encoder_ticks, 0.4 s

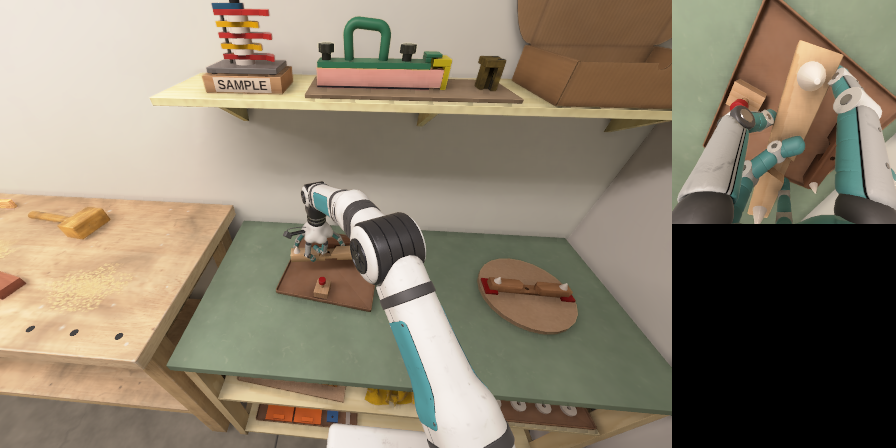R joints -26 53 62 1 64 56, 681 309 130, 0 1 -100, 87 -50 -1, 148, tips 0 -26 149, 80 -27 149, 74 101 122, -55 77 144, 14 5 122. Torso joints 781. Base. Camera 28 194 830, 76 6 -65, 8 -100 0
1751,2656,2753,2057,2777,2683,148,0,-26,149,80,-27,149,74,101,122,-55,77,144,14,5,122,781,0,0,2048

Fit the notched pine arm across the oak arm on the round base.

1781,2620,2815,2051,2754,2627,133,0,-12,142,76,-33,150,74,101,123,-57,70,145,13,4,123,781,0,0,2048
